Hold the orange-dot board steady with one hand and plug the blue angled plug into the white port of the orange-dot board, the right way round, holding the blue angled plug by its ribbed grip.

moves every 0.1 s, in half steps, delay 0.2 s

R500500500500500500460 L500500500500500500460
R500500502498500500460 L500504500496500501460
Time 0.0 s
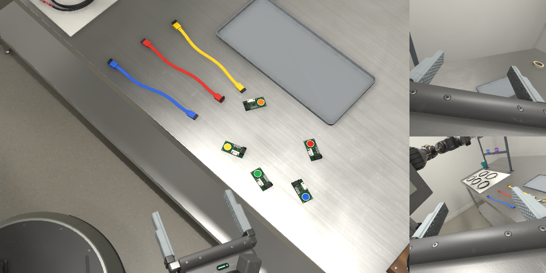C565 R497718326462507592592515537110e476732224 L458692475595507529528510405110e329683473

R499502504498502501460 L502510500491498502460
R498504510493506504460 L506524499480496506460
R496510516488508507460 L511542498469494509461
R495510519481510510464 L513558499456492514500
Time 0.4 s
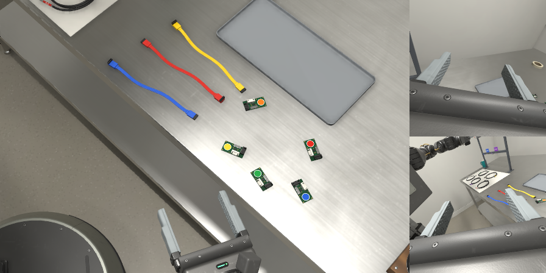C565 R497718326462508592592516536083e476732224 L458694475595509529529506404082e330682473

R496514524479512511500 L513568497447490516500
R495514528479514511500 L512574495444486517500
R493516527479516511500 L511576490444484517500
R494514525478516513500 L507574489444480517500
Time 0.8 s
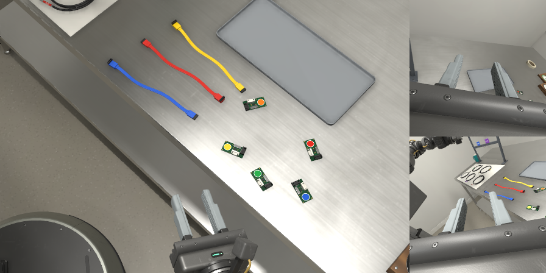C565 R496720330469517593593527526040e476732225 L461705475592527529535479409050e335676476

R494514525478516513500 L505574487444478517500
R494514525479516511500 L504574484446476518500
R496514526479518511500 L502572482448474518500
R495514528481518512500 L499572479450470521500
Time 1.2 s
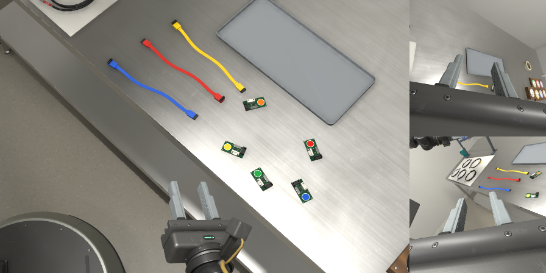C565 R495723335476527593592537513040e478732227 L462718473585545527548455425050e346672480

R493514527481520512500 L495574476452466521500
R494514525481520510500 L494574474454464522500
R494514523481520510500 L492572473456464520500
R494514523483520512500 L489570471458462523500
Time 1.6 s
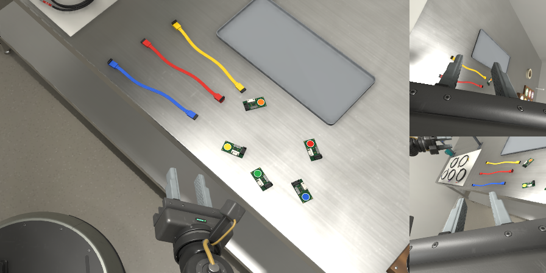C565 R494726341486540591589546494040e480731231 L462735468571567523569441459050e360676485

R494512525483520512500e522472520 L487570468459458523500
R496514526483520510500e524466520 L486570466461456524500
R496514524484522508500e525462523 L482572463463456524500e574552499
R494514523485522511500e525462525 L478570462467454525500e569532496
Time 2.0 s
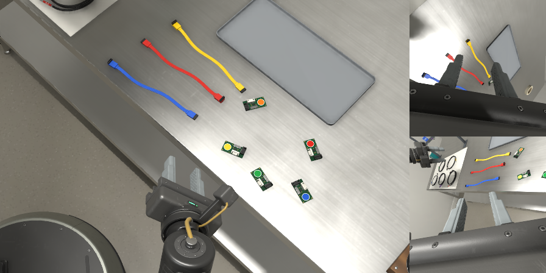C565 R493729346494549587584550478040e484728236 L460747463556580518583444492050e375688488

R494512523485524511500e526460531 L476568461471452526500e569514496
R494512523486524509500e526458537 L475568459473452526500e566504491
R494512523486524509500e526452539 L473568459475452527500e564504491
R494512523486524509500e526444539 L468568455477450527500e564504489
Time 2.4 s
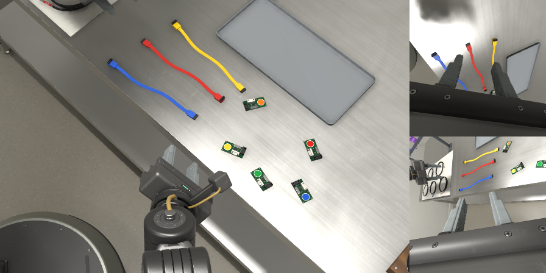C565 R492732351503558581575553460040e489720241 L456762455537592513587461531050e389695488

R494512523486524507500e525438541 L464568452481448528500e565504487
R492512523486522507500e523438542 L466562455483452527500e563502486
R495510519488520507500e519438542 L467556457486456525500e555500486
R497508514490516506500e515448532 L474542469489466520500e538498488
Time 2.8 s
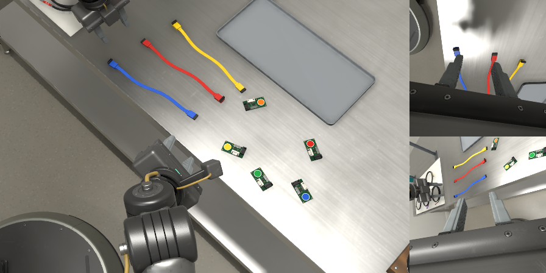C565 R491735356514567573562551441040e494710249 L450777445513599506573486567050e401696486

R498504510495512503500e509460523 L480528479493478513500e522496493
R497502505498506501500e506476510 L491512487496488507500
R498502501 L496504493
hold
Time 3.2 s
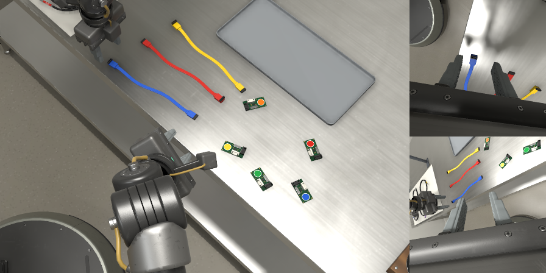C565 R490736359518571567554550432040e497700256 L445785440500600501558499582050e410696484

hold
hold
L500508500500500498478
L498518500e502500499
L499530498e507504498
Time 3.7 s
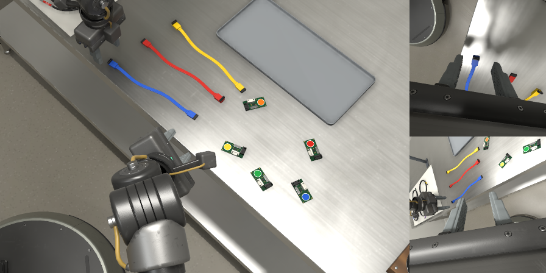C565 R490736359518572567554550432040e497698256 L445785439499600500557500582050e411696483

L499536498498500500489e502508499
L498534500e503512497
L498524500500500500496
L500516500
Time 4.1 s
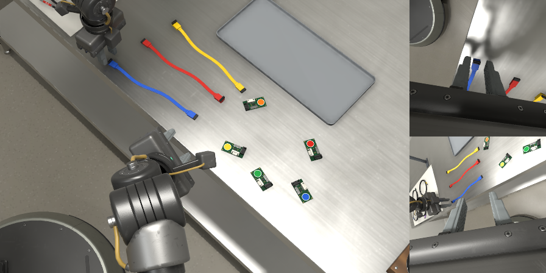C565 R490736359518572567554550432040e497698256 L445790439500600500557500582025e411697483

L500510498500500500479
hold
hold
R500500500
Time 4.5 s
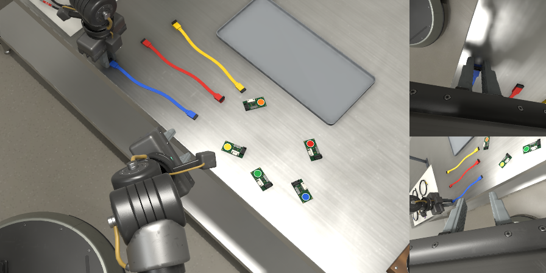C565 R490736359518572567554550432040e497698256 L445794439500600500557500582014e412699483

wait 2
L500500500
L500494500
L498484500
L495462497
L491440494
L484420488e497448505
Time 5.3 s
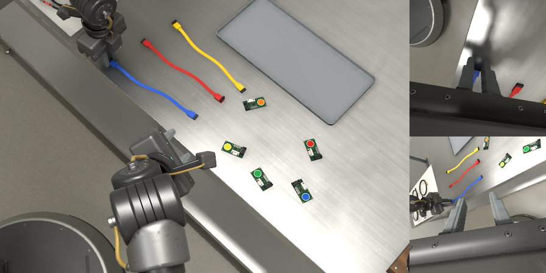C565 R490736359518572567554550432040e497698256 L445794439500600500557500582013e412698483

Re500502500 L478410482e501428502
L475404477500500500500e502416499
R500500500 L477404474496498499500e492412500
R500500510 L502416467487496493500e477436503
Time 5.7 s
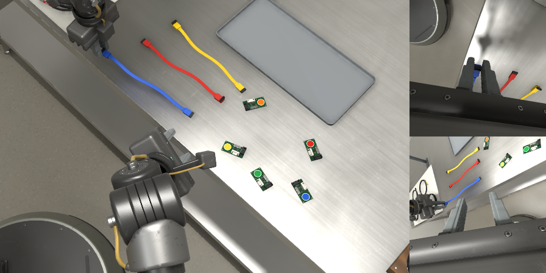C565 R490736359518572567554550432040e497698256 L442779437501600500557500582013e411689484

R498502526 L530432460475494486500
R496510552 L566450450463492475500
R495512573 L589464445454490468500
R494514587 L602472442449488465500
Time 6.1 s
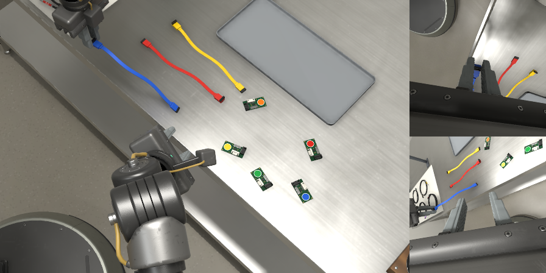C565 R490737361518572567554550432040e497699259 L442762430506600492555503583013e406677485

R495514591500500500490 L606476443445488464500
R495512589 L604478443445490464500
R493514589 L604484443445490464500
R494512587 L599490446446490467500
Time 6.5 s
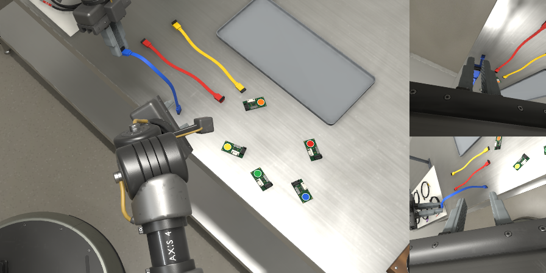C565 R489739377518572567554550432040e497700274 L461756419528588462551519584013e398682487

R495512581 L591494454450490469500
R497508563 L570496465460492476500
R497506538 L544498478475496484500
R498500516 L522500487488498491500
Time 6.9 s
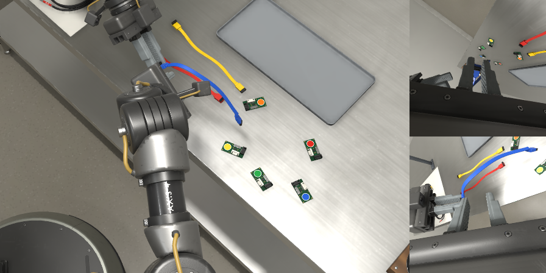C565 R488742395518572567554550432030e494702290 L480753408548561437552537577013e399690487

hold
R500498500
hold
hold
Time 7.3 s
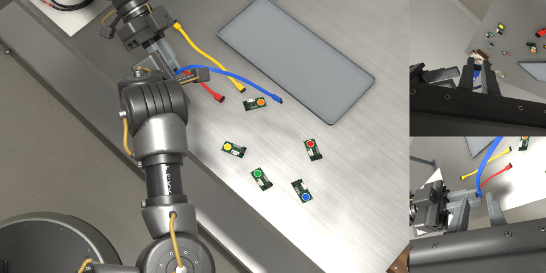C565 R487743400518572567554550432030e492702295 L486753406554550432554542573013e401693486

hold
hold
hold
hold
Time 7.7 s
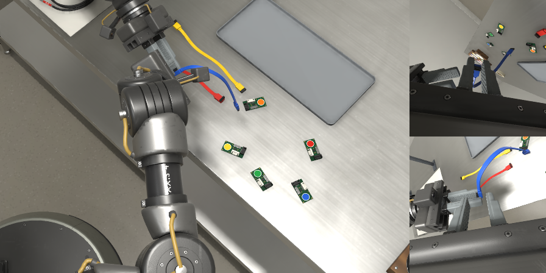C565 R487743400518572567554550432030e492702295 L486753406554550432554542573013e401693486

hold
hold
hold
hold
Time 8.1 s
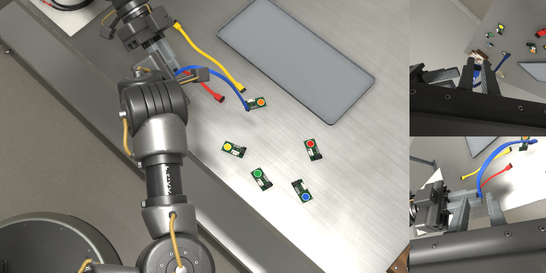C565 R487743400518572567554550432030e492702295 L486753406554550432554542573013e401693486

hold
hold
hold
hold
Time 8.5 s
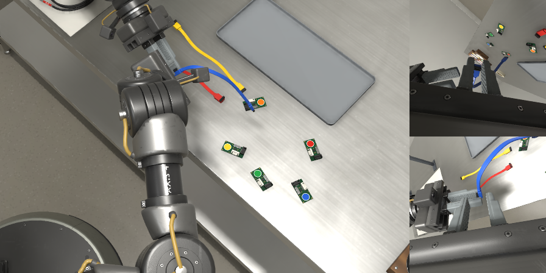C565 R487743400518572567554550432030e492702295 L486753406554550432554542573013e401693486

hold
hold
hold
hold
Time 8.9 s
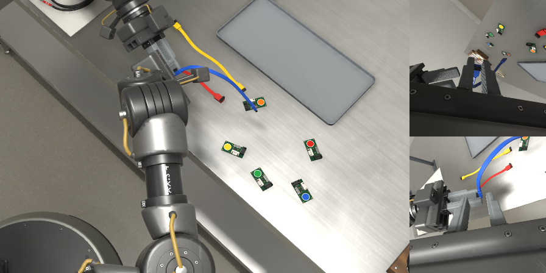C565 R487743400518572567554550432030e492702295 L486753406554550432554542573013e401693486

hold
hold
hold
hold
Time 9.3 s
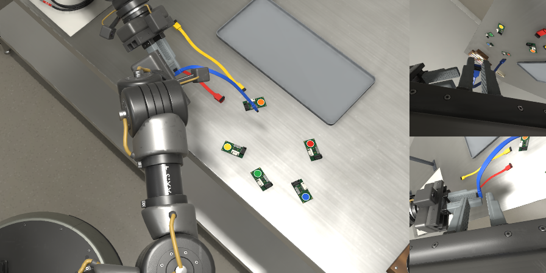C565 R487743400518572567554550432030e492702295 L486753406554550432554542573013e401693486

hold
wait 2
R501504502500502500496
R505508505
R506516510
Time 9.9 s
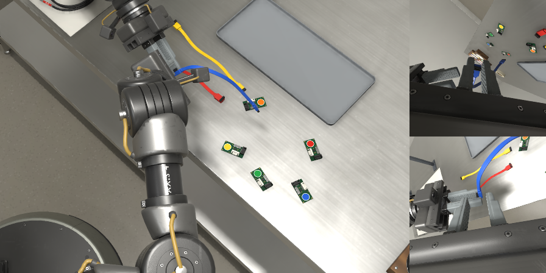C565 R487743400518572567554550432030e492702295 L486753406554550432554542573013e401693486

R507520512502500500500
R507522514
R507518514
R505514515
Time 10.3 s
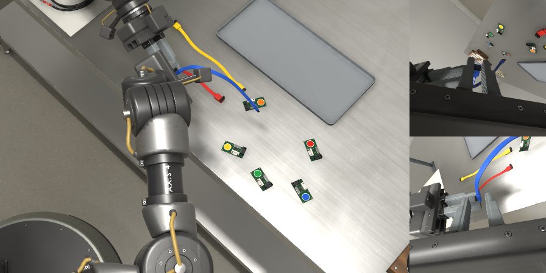C565 R489746402518571567553551432026e491704296 L486753406554550432554542573013e401693486

R503512513500500500494
R502510511
R501506506500502500492
hold
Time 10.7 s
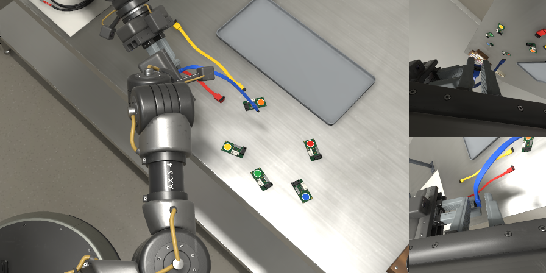C565 R490749405518571567553551432025e490706298 L486753406554550432554542573013e401693486

R500500500500500500482
hold
R500500500
hold
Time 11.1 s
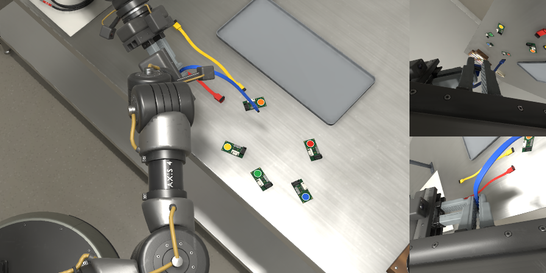C565 R490750406519572567553551432006e490706299 L486753406554550432554542573013e401693486

L500498498500500500513
hold
hold
hold
hold
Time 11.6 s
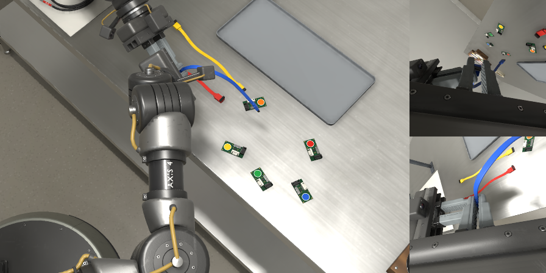C565 R490750406518572567553551432006e490706299 L486753406554550432554542573013e401693486

L495498505
L491492510
L483484521
R499498498 L479480528
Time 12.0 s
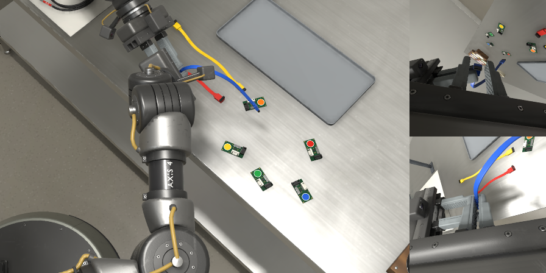C565 R490750406518572567553551432006e490706299 L486753406554550432554542573026e401693486

R500498490 L485484529502498507500
R503494478 L500498525506494516500
R508490459 L530522511513488530500e553478492
R513486437 L556544499521482542500
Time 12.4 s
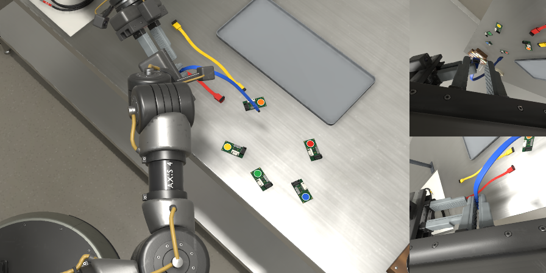C565 R490750405518572567553551432006e490707298 L483750411553551433553542574026e395691487

R515482419 L576556493528476548500
R516480409 L578564492529474550500
R514478407 L578568494532470549500
R512478408500496498500 L576570493532468547500
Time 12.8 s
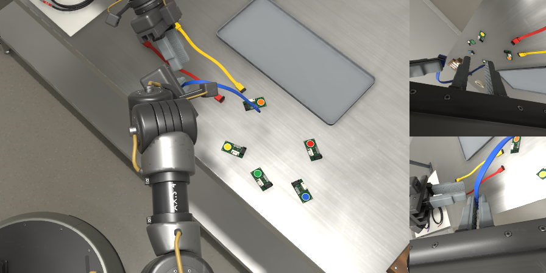C565 R491748396519571567553551432006e494706288 L490755412546568443536544582026e412687483

R512480416500490490500 L575574495534466545500
R512482425500484482500 L575578495537466544500e651496361
R512484435501476471500 L573576495538466540500
R509484445501468463500 L569570494537468534500
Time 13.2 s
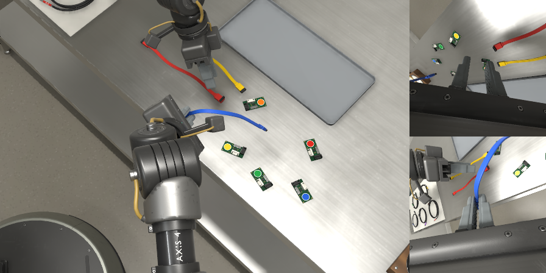C565 R494743376519570568556549434006e497705270 L507771411526592470501531595026e443684466

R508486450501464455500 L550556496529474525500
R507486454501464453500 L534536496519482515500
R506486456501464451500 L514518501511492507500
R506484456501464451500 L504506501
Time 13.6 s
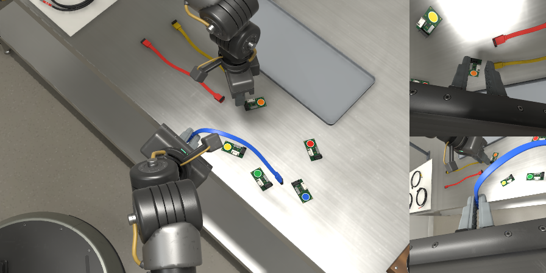C565 R497740364521565573578533447006e496705255 L521784410506600496476506597026e466687436

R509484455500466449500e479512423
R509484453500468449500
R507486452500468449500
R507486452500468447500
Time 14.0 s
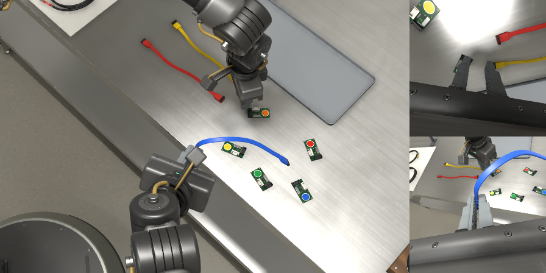C565 R498737355524557578595503469006e492708240 L523787410503600501472500596026e469690430

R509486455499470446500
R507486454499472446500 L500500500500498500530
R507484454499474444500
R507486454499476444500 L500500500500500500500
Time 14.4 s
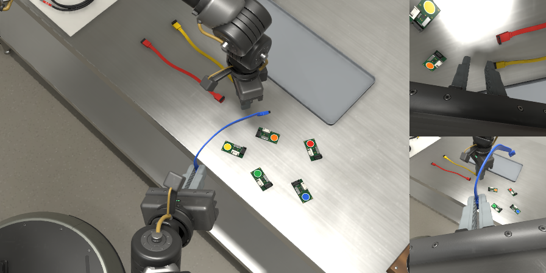C565 R500734347526549583595472487006e486711226 L523787410503600501472500596026e469690430

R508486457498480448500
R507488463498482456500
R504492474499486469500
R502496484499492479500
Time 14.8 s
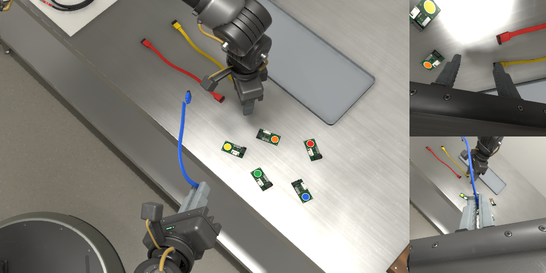C565 R502731336528539588576435504006e478715214 L523787410503600501472500596056e469690430

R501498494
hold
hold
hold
